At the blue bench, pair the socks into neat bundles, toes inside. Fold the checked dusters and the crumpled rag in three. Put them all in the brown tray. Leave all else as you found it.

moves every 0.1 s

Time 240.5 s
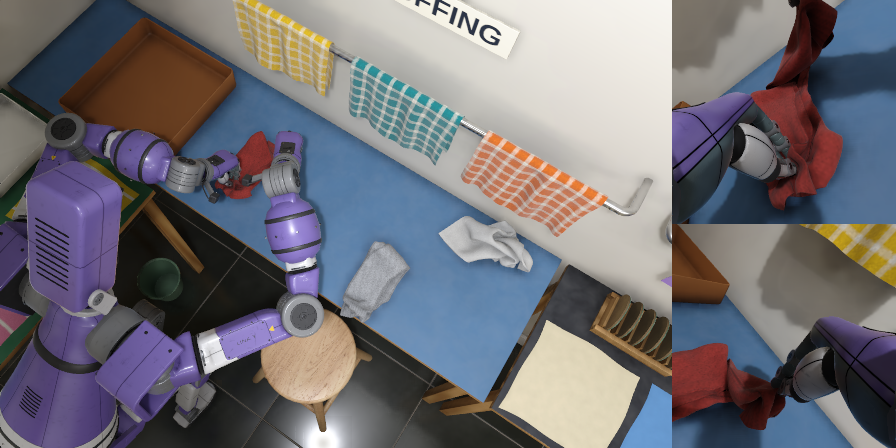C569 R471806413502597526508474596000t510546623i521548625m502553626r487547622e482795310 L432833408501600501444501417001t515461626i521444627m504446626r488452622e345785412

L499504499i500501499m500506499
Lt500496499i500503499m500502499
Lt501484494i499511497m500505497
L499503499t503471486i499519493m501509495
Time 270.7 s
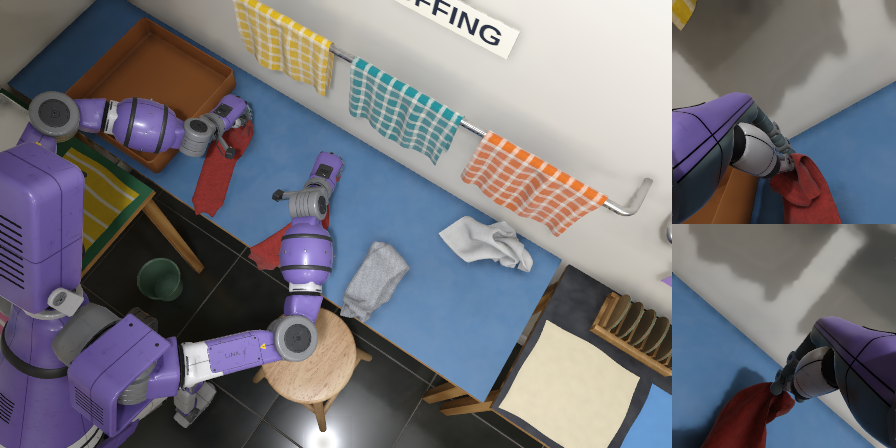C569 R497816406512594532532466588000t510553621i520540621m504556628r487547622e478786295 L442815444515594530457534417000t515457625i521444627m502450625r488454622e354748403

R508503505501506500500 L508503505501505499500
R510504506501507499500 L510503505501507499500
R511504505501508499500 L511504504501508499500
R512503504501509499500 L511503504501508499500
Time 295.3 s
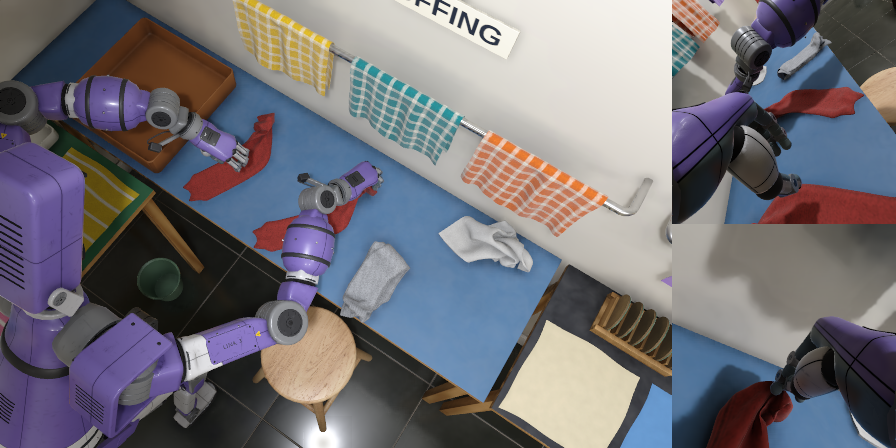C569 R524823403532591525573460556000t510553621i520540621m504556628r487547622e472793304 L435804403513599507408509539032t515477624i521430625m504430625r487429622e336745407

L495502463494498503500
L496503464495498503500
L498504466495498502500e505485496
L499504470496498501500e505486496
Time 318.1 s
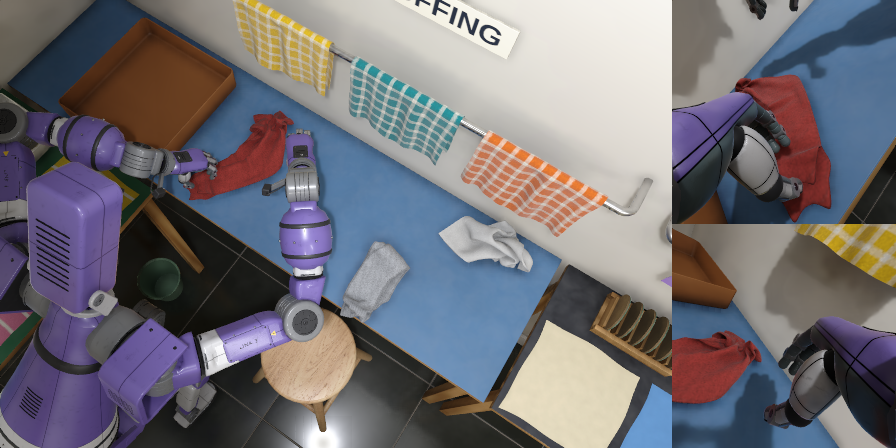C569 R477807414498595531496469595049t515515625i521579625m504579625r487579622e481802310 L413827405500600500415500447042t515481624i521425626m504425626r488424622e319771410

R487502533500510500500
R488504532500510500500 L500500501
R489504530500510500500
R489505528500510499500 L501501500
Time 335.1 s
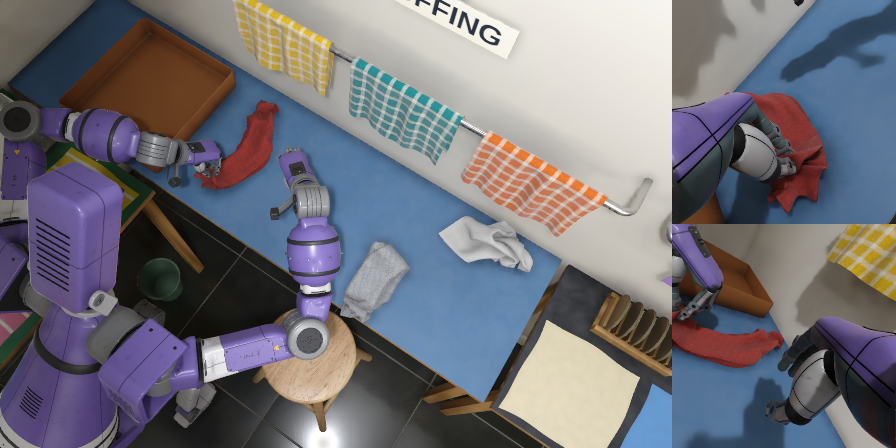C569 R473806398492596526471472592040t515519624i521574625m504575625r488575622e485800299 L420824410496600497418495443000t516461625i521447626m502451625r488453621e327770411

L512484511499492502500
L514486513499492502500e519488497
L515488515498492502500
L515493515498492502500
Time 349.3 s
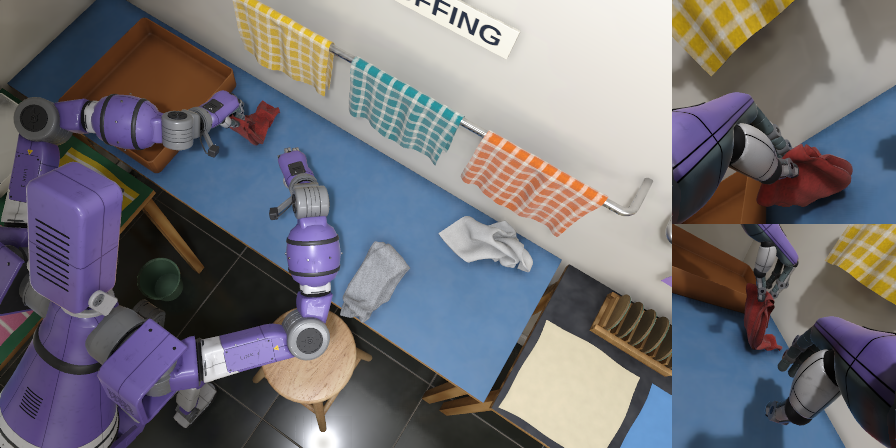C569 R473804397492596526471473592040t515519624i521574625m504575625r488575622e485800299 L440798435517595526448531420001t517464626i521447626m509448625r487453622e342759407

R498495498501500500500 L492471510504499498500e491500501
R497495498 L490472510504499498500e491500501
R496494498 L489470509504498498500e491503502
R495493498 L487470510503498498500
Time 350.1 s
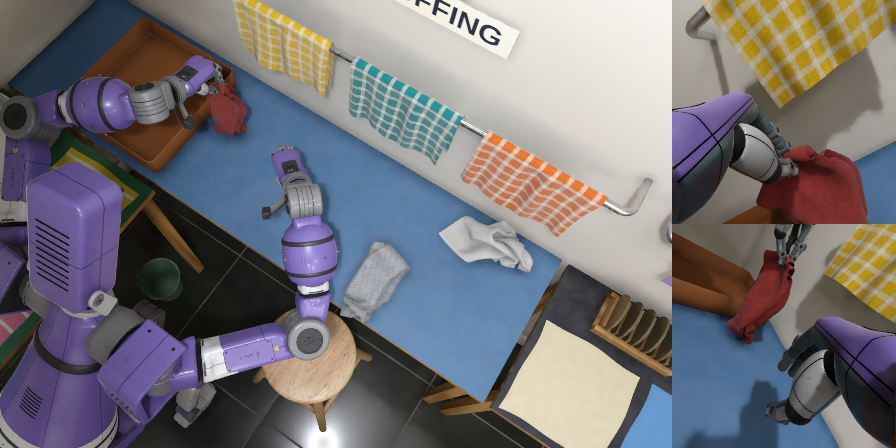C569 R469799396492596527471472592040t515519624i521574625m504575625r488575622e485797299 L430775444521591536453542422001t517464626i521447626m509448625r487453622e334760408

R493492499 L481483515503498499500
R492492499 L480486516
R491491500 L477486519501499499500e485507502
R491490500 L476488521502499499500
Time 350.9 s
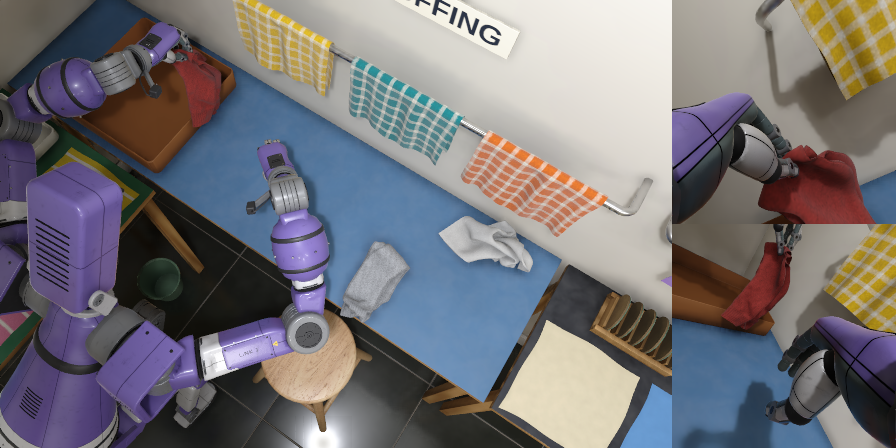C569 R462791396492596527471472592040t515519624i521574625m504575625r488575622e485794302 L411765461522588541457547423001t517464626i521447626m509448626r487453622e321763409

R490491501 L478499522501499499500
R490491501 L477501522
R490490502 L476502523501499500500e486503498
R490491502 L477502523501499500500
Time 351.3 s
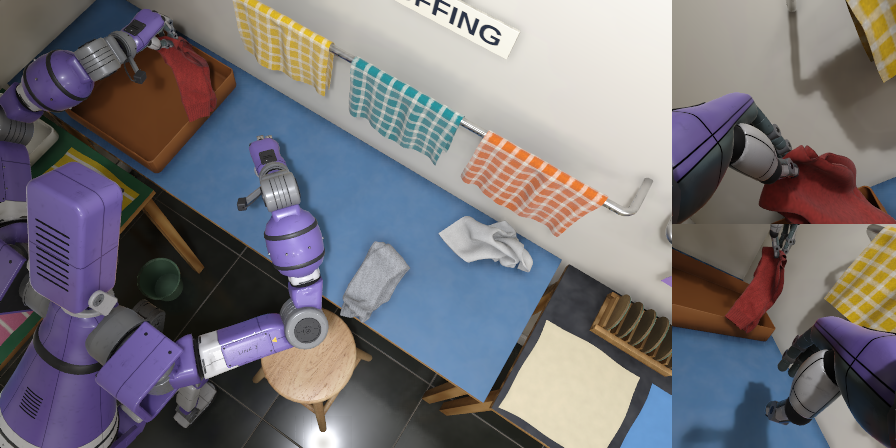C569 R459788397492596527471472592040t515519624i521574625m504575625r488575622e484792305 L403765469522588542458548423001t517464626i521447626m509448626r487453622e315766408

R490492502 L477501524501498500500
R489492503 L478502523
R489493503 L477503523500499499500
R490493503 L477503523500499499500
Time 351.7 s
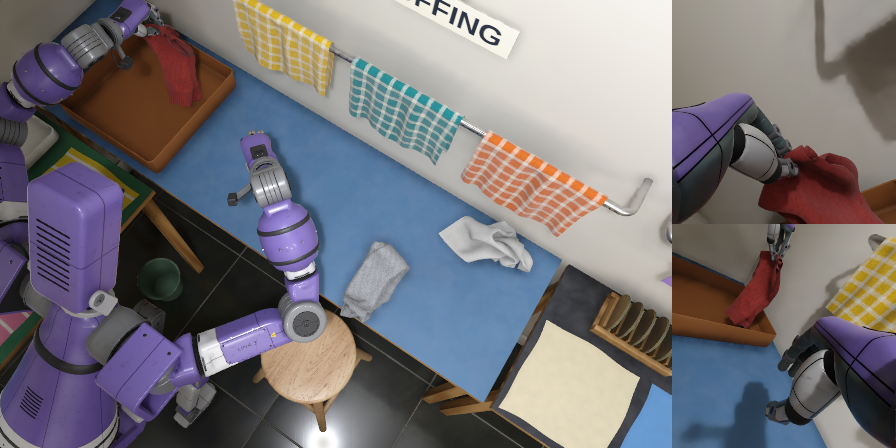C569 R454784398492596527471472592040t515519624i521574625m504575625r488575622e484790308 L393766478522588543460548422001t517464626i521447626m509448626r487453622e311768408

R491494504 L478503523
R491495504 L479505522e494502499
R490496505 L479509522e495502500
R491496504 L480509520500499501500e496504500
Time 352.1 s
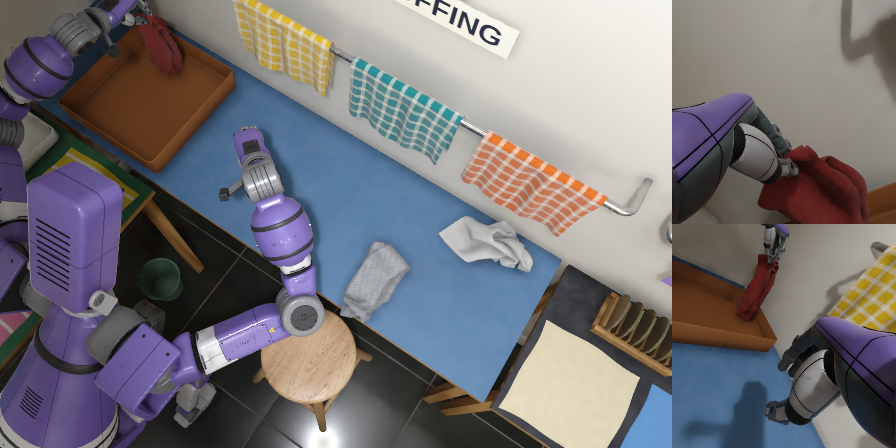C569 R450782399492596527471472592040t515519624i521574625m504575625r488575622e482788310 L384768488522587543461549422001t517464626i521447626m509448626r487453622e309769408

R492496504 L482510519e499504501
R494497504 L487507515500500500500e500502501
R495499503 L489506511
L494501505
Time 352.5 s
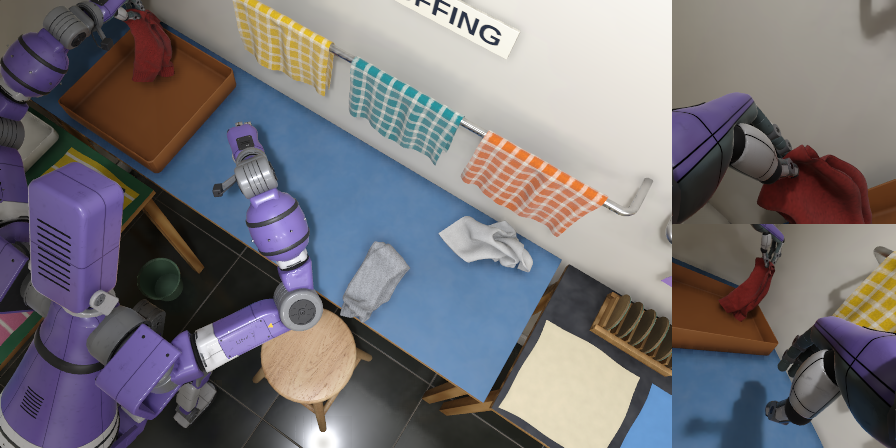C569 R447781401492596527471472592040t515519624i521574625m504575625r488575622e481787313 L377772496521588543461548422001t517464626i521447626m509448626r487453622e308771408

R499500500
hold
hold
L500500500499500500500
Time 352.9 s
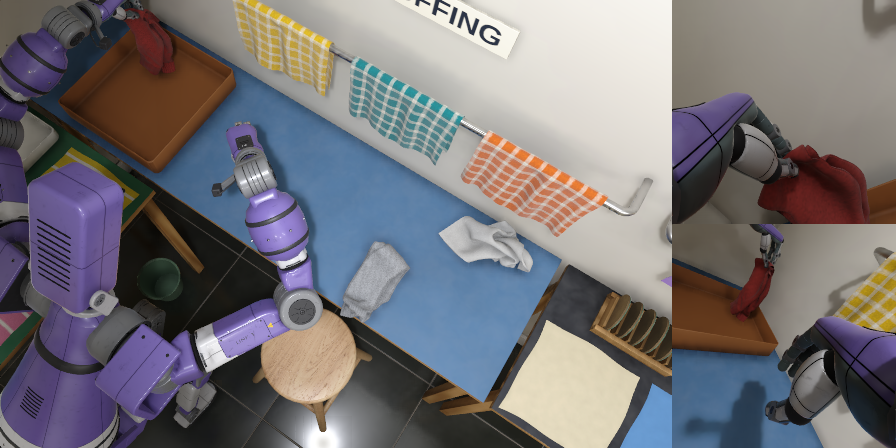C569 R447781401492596527471472592040t515519624i521574625m504575625r488575622e481787313 L377772496521588543461548422001t517464626i521447626m509448626r487453622e308771408

L500500500
hold
hold
hold
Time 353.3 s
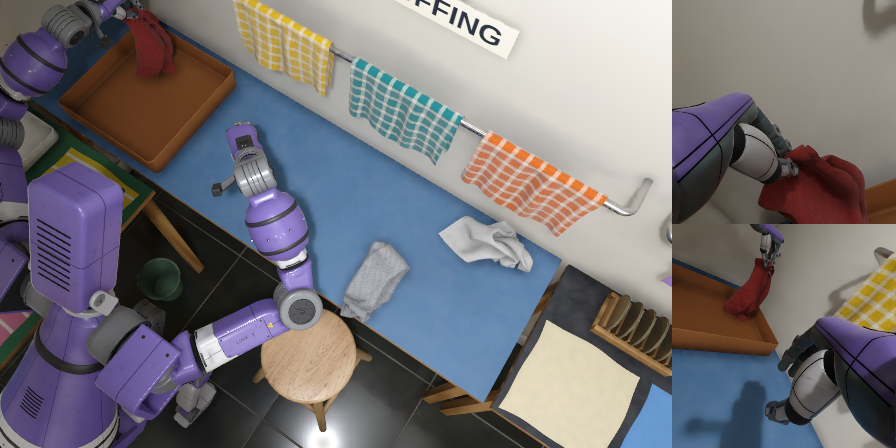C569 R447781401492596527471472592040t515519624i521574625m504575625r488575622e481787313 L377772496521588542461547421001t517464626i521447626m509448626r487453622e308771408

hold
hold
hold
hold
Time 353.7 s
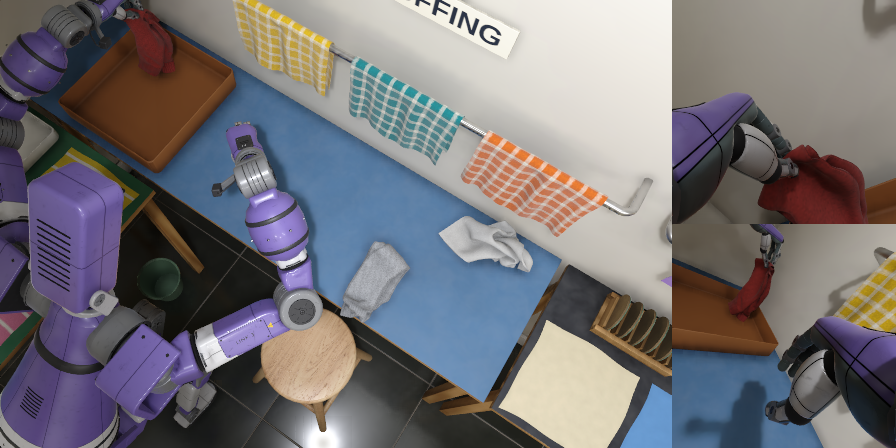C569 R447781401492596527471472592040t515519624i521574625m504575625r488575622e481787313 L377772496521588542461547421001t517464626i521447626m509448626r487453622e308771408

hold
hold
hold
hold
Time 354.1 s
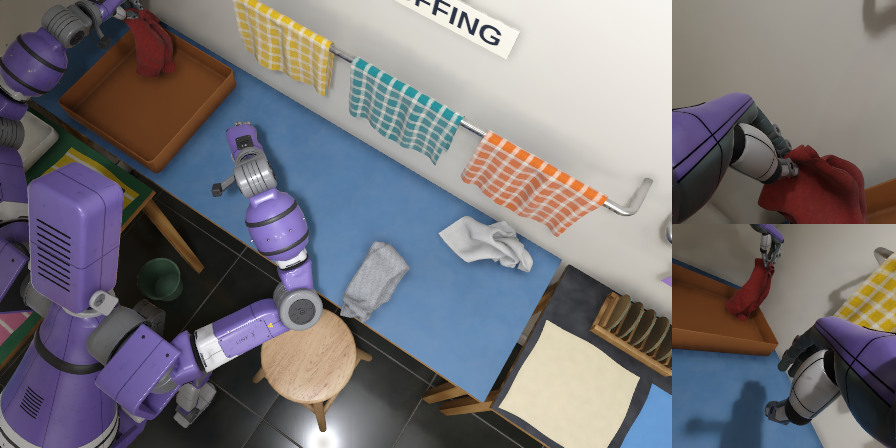C569 R447781401492596527471472592040t515519624i521574625m504575625r488575622e481787313 L377772496521588542461547421001t517464626i521447626m509448626r487453622e308771408

L501496502501501500500
L501491504501503500500
L502487507501505500500
L502486509501505499500
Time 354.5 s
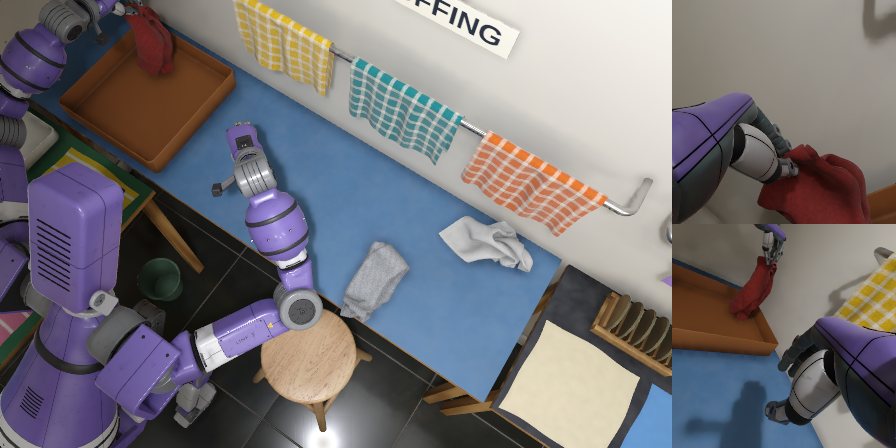C569 R447781401492596527471472592040t515519624i521574625m504575625r488575622e481787313 L377769498523588542458548423001t517464626i521447626m509448626r487453622e310770408

L503488511502506499500
L503492513502506499500
L503497515503505498500
L504499518504505497500
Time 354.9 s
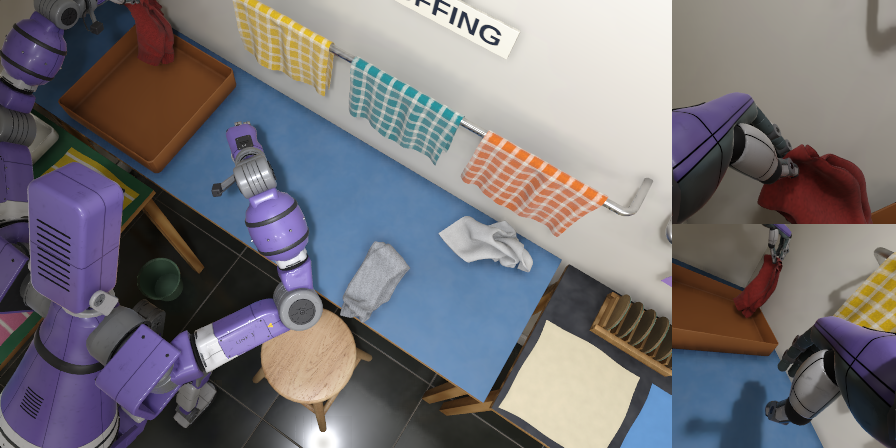C569 R447781401492596527471472592040t515519624i521574625m504575625r488575622e481787313 L379765503528586542452551428001t517464626i521447626m509448626r487453622e317769409

L503500517504506497500
L503502514504506498500
L501505508502503499500
L500509503
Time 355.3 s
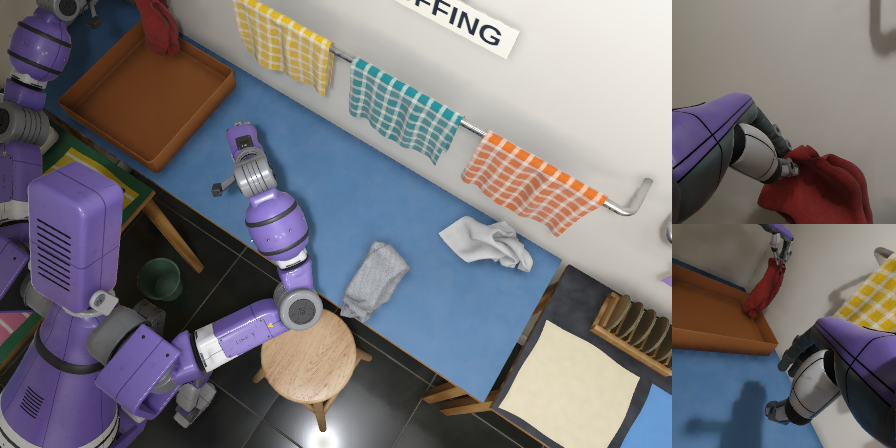C569 R447781401492596527471472592040t515519624i521574625m504575625r488575622e481787313 L380766508534583544449555434001t517464626i521447626m509448626r487453622e323770411

L499510500
L499510500499500501500
L499506500
R500500500
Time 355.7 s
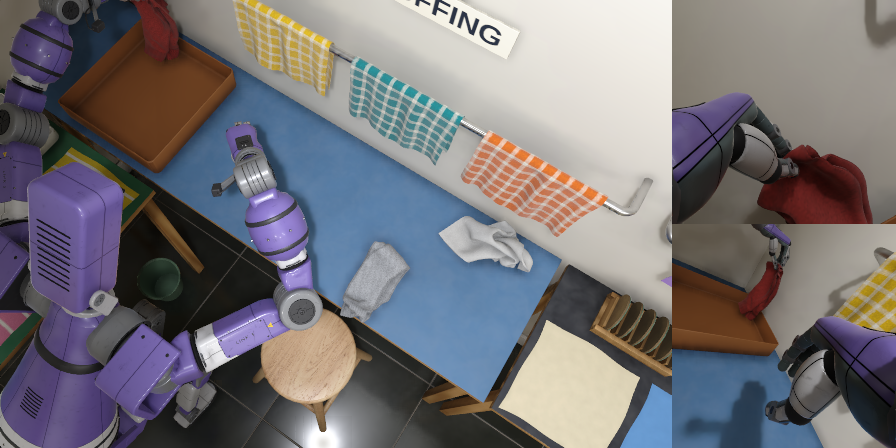C569 R447781401492596527471472592040t515519624i521574625m504575625r488575622e481787313 L380770508533584543448554434001t517464626i521447626m509448626r487453622e322771411

hold
L500500500
hold
hold
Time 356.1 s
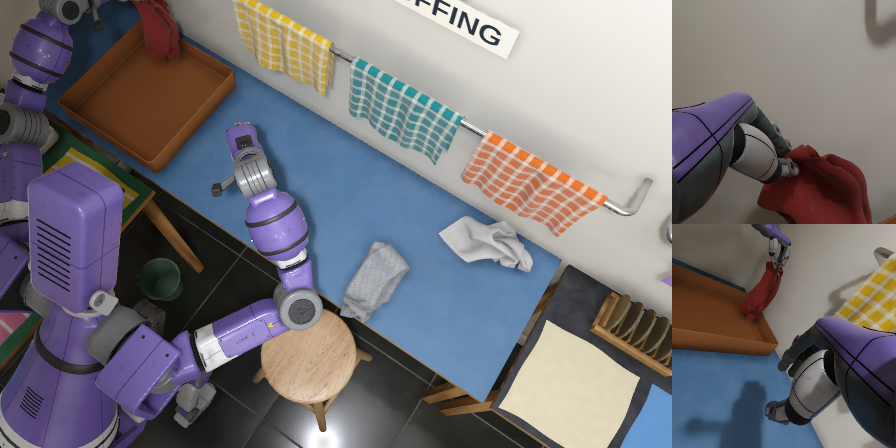C569 R447781401492596527471472592040t515519624i521574625m504575625r488575622e481787313 L380770508533584543449554434001t517464626i521447626m509448626r487453622e322771411

hold
hold
hold
hold
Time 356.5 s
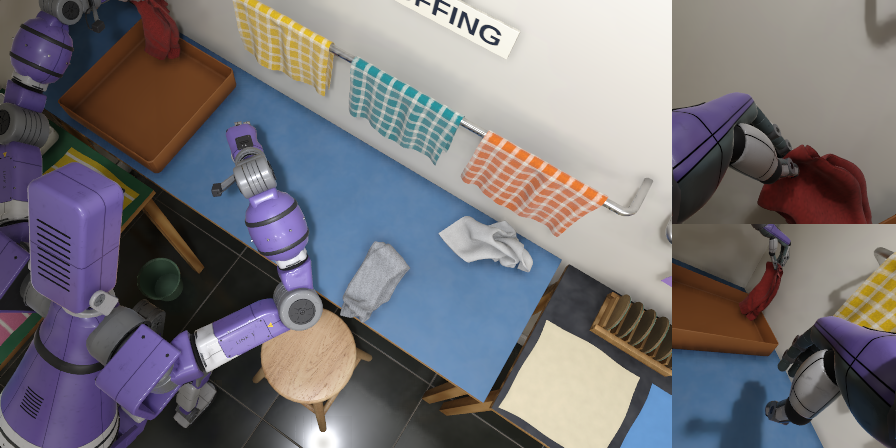C569 R447781401492596527471472592040t515519624i521574625m504575625r488575622e481787313 L380770508533584543449554434001t517464626i521447626m509448626r487453622e322771411

hold
hold
hold
hold
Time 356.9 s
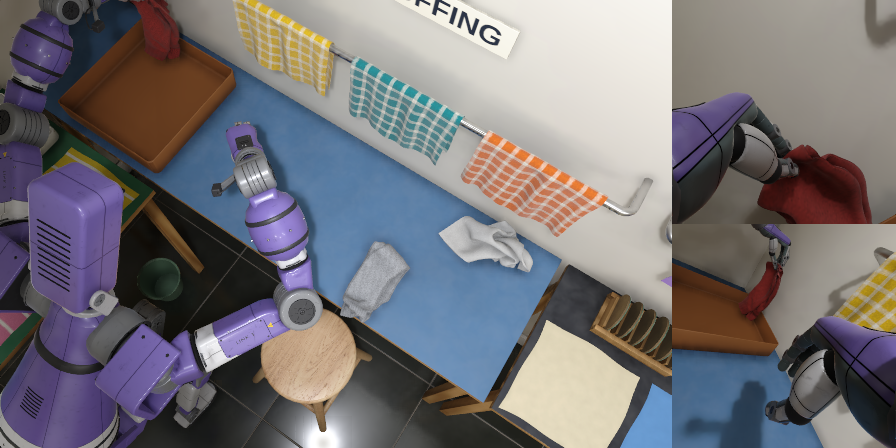C569 R447781401492596527471472592040t515519624i521574625m504575625r488575622e481787313 L380770508533584543449554434001t517464626i521447626m509448626r487453622e322771411

hold
hold
L497502497
L495504494
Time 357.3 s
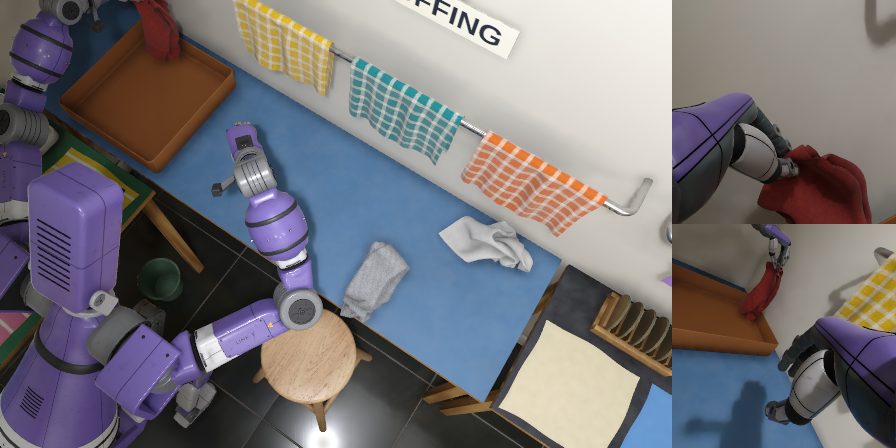C569 R447781401492596527471472592040t515519624i521574625m504575625r488575622e481787313 L380770508533584543448554434001t517464626i521447626m509448626r487453622e321772411

L491507490
L490508487e471506495
L489509486
L490509486499500500500
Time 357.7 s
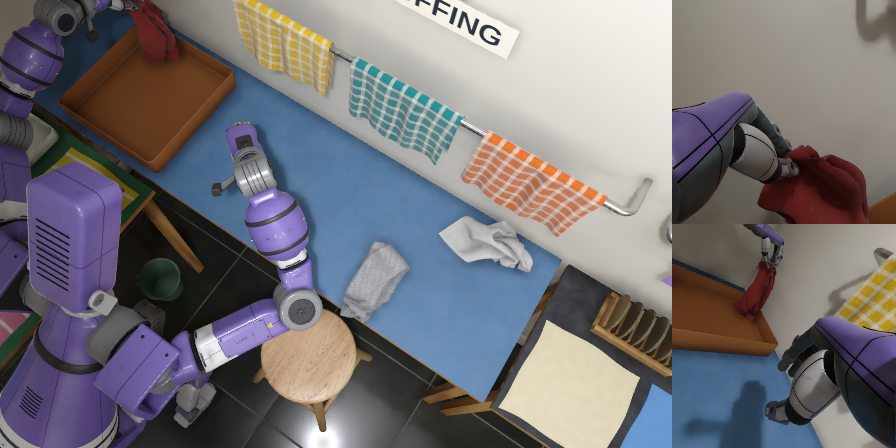C569 R447780401492596527471472592040t515519624i521574625m504575625r488575622e481787313 L376773504533584544449555434001t517464626i521447626m509448626r487453622e310774409

L490511487498500501500
L490510487498500501500
L490510486498500501500
L489510487498500501500
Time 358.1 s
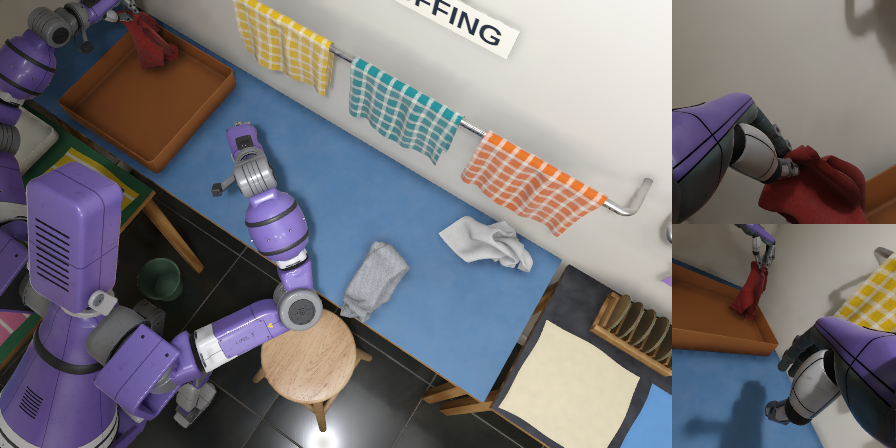C569 R447781401492596527471472592040t515519624i521574625m504575625r488575622e481787313 L372777498532585542448553432001t517464626i521447626m509448626r487453622e302777407

L490511488498501501500
L491512489498501501500
L492512489498500502500
L492513489498500502500
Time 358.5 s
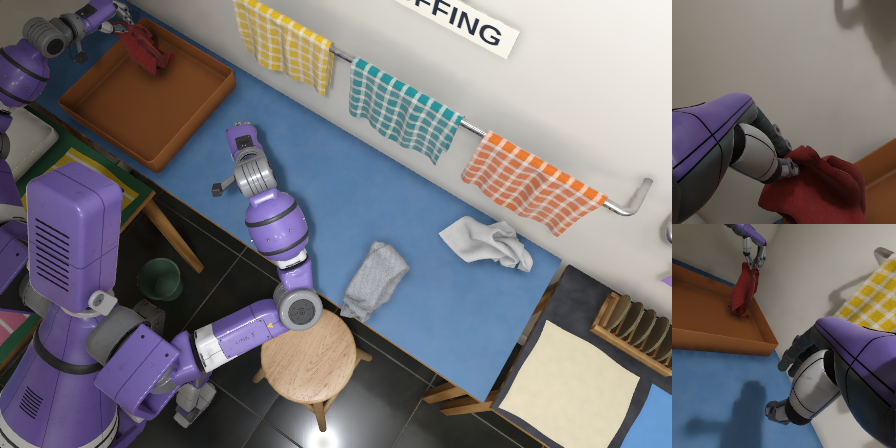C569 R447781401492596527471472592040t515519624i521574625m504575625r488575622e481787313 L367782493530587540447550431001t517464626i521447626m509448626r487453622e295779404

L492514489497500502500
L491515490
L492514490497500502500
L492514490497500502500
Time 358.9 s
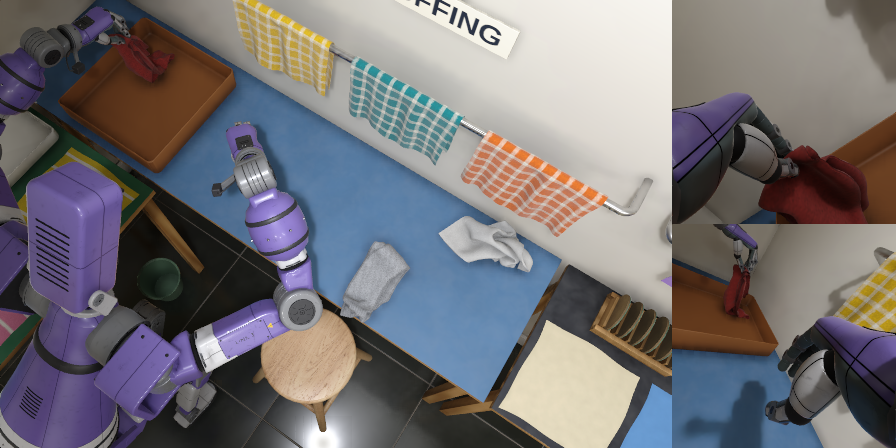C569 R447781401492596527471472592040t515519624i521574625m504575625r488575622e481787313 L364788489528588537446547430001t517464626i521447626m509448626r487453622e290781401

L492514489497500502500
L491515490497500502500
L492514490497500502500
L493514490497499502500
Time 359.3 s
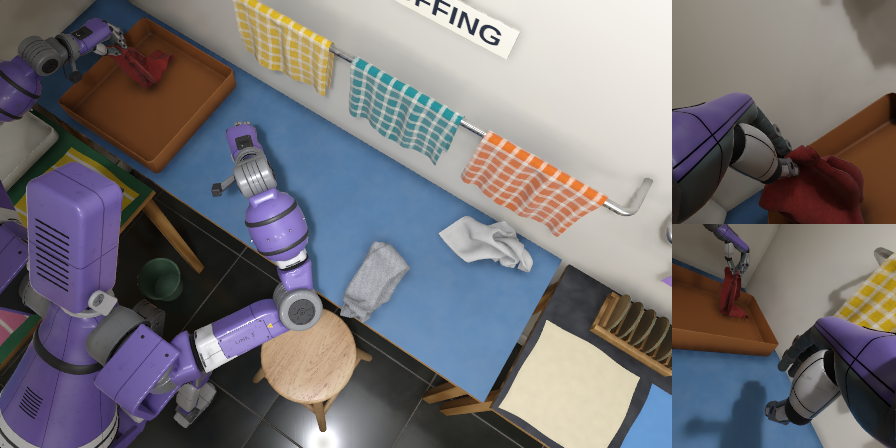C569 R447781401492596527471472592040t515519624i521574625m504575625r488575622e481787313 L360794484525591533445542428001t517464626i521447626m509448626r487453622e286783399

L493513491
L494512493498500502500
L495510494498500501500
L496508495498500501500
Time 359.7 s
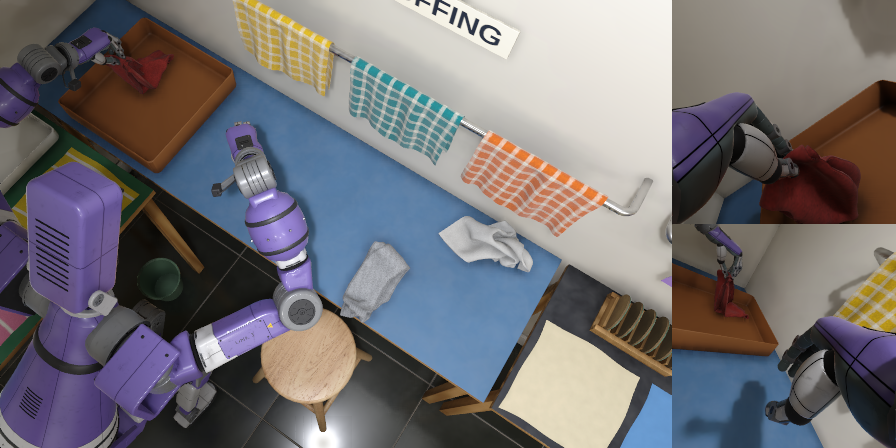C569 R447781401492596527471472592040t515519624i521574625m504575625r488575622e481787313 L358799481523592531445539426001t517464626i521447626m509448626r487453622e283784396

L498504497
hold
hold
hold
